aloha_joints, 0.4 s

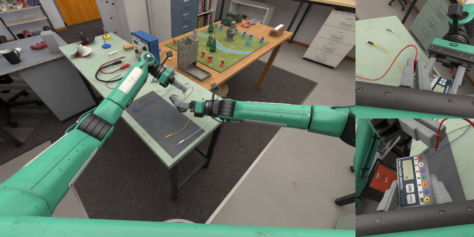R joints 77 38 -102 98 -141 -6 75, 644 8 106, 38 89 -24, 65 -44 -61, 55. L joints 60 8 -36 51 -84 91 -52, 719 -7 135, -25 -84 -49, -93 7 37, 5. Torso joints 605. Camera 135 2 591, 66 2 -75, 4 -100 0
[1.052, 0.140, -0.630, 0.894, -1.468, 1.589, -0.916, 0.05, 1.338, 0.663, -1.788, 1.711, -2.463, -0.100, 1.312, 0.50, 0.605]

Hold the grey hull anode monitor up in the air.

[1.045, 0.143, -0.632, 0.899, -1.469, 1.586, -0.917, 0.00, 1.339, 0.661, -1.788, 1.709, -2.478, -0.102, 1.325, 0.41, 0.605]
